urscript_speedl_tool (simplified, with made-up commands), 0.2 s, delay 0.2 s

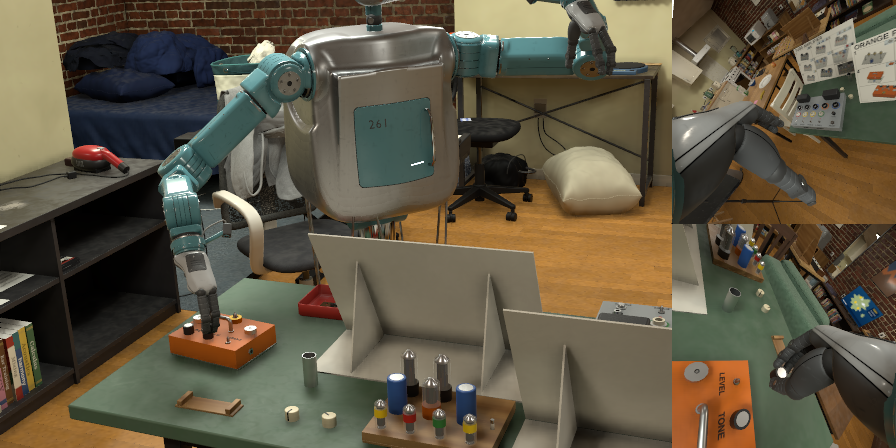R -286 702 1598, -1 100 1, 28 1 -96, 13, tips 15 34 124, 24 62 125, 7 63 125. L 515 315 1961, 0 100 0, -41 0 91, 96, tips 15 12 123, 21 -106 124, 4 -106 125. Base. Camera 807, -2 31 95, 100 6 0

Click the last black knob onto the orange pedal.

right: speedl(in_tool([0.032, -0.075, 0.004, -0.05, 0.00, 1.53]), a=5)
right: rq_move(254)
right: set_thumb([0.000, 0.000, 0.000])
right: set_index([0.000, 0.000, 0.000])
right: set_middle([0.000, 0.000, 0.000])
left: speedl(in_tool([0.000, 0.000, 0.000, 0.00, 0.00, 0.00]), a=5)
left: rq_move(0)
left: set_thumb([0.000, 0.000, 0.000])
left: set_index([0.000, 0.000, 0.000])
left: set_middle([0.000, 0.000, 0.000])
set_base([0.000, 0.000, 0.00])
